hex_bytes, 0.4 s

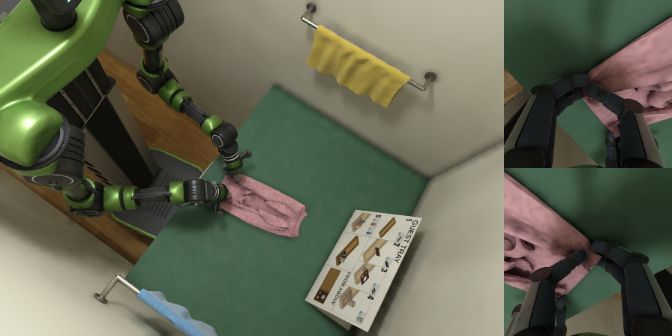R -17 1354 335, 4 100 1, -96 4 -27, 7, tips 0 -10 143, 12 15 146, -12 14 146. L 37 1353 451, 2 100 -4, 47 -4 -88, 0, tips 0 5 140, 12 -8 143, -12 -9 144. Base. Camera 2170, 8 94 33, 100 -9 0

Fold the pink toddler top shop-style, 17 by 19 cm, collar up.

7FE7D17FB800800800FFF8008D979E8007577C980074D7C17FC82A804800800800FFF8007FA80680081280E800800800800800800
